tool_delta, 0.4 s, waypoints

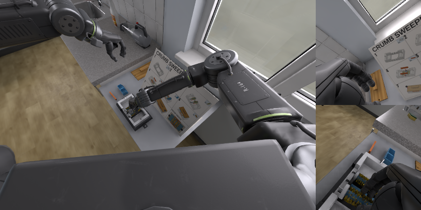R -136 584 274, -9 97 -23, -63 13 77, 17, tips 12 24 104, 20 52 105, 5 54 105, -9 36 47, -19 35 42. L -162 309 391, 0 100 0, -58 0 -82, 24, tips 13 -21 104, 20 -57 105, 5 -58 105, -8 -34 55, -18 -32 50. Base. Head -5 62. Camera 651, 0 88 47, 100 0 0

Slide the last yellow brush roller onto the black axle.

R497501510499500500485t501512497i499494498m500495498r500500500l500500500 L500500500500500500501t500500500m500500500r500500500l500500500
